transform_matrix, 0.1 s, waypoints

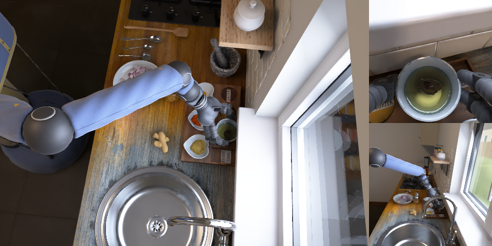R 1095 -198 987, 62 -23 -75, -34 -94 1, 83, tips 0 -57 177, 15 50 178, -15 48 178. Base. Camera 944 -640 2214, -1 35 -94, 100 9 2
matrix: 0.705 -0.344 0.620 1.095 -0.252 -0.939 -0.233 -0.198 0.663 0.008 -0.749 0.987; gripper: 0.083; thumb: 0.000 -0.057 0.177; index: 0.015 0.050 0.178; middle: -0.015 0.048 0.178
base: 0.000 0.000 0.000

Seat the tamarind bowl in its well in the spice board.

matrix: 0.701 -0.342 0.626 1.098 -0.249 -0.940 -0.233 -0.198 0.668 0.008 -0.744 0.984; gripper: 0.069; thumb: 0.000 -0.045 0.176; index: 0.015 0.039 0.177; middle: -0.015 0.037 0.177
base: -0.001 0.000 0.000
